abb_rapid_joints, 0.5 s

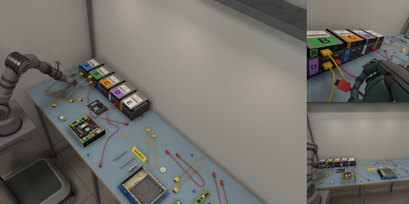R joints 13 31 41 117 90 -56 -13, 522 80 77, 45 16 -88, 35 -94 2, 0, tips 15 30 90, 17 42 92, 6 37 54. Torso joints 563. Base. Camera -26 -1078 1203, 54 45 -72, 71 -70 10
MoveAbsJ [12.6,31.5,40.8,116.7,89.9,-56.1,-12.8], vmax, fine, tool0;
g_MoveTo 0.0;
Set_thumb [15.5,30.1,90.3];
Set_index [17.5,41.6,91.5];
Set_middle [5.7,37.1,54.5];
Set_torso [563.1];
Set_base [0.0,0.0,0.0];

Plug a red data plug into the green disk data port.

MoveAbsJ [18.8,33.5,37.5,109.8,94.2,-54.4,-19.0], vmax, fine, tool0;
g_MoveTo 0.2;
Set_thumb [15.1,34.7,88.2];
Set_index [17.2,37.1,88.6];
Set_middle [5.7,37.1,54.6];
Set_base [0.1,0.0,0.0];
